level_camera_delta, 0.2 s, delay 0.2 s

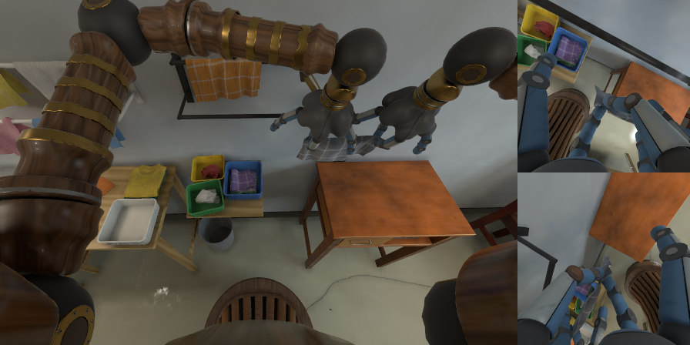R 350 429 426, -1 95 31, -33 29 -90, 0, tips 0 -12 179, 116 0 177, 1 7 178, -126 0 173. L 155 429 425, -1 95 31, 32 -29 90, 0, tips 0 12 178, 116 0 177, -1 -7 177, -116 0 177. Base. Head 0 54. Camera 860, 0 82 58, 100 0 0

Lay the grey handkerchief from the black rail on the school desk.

R539579501505500500501t500508496i500500500m499489493r496500497 L538579501505501499501t500495497m501508495r499500500
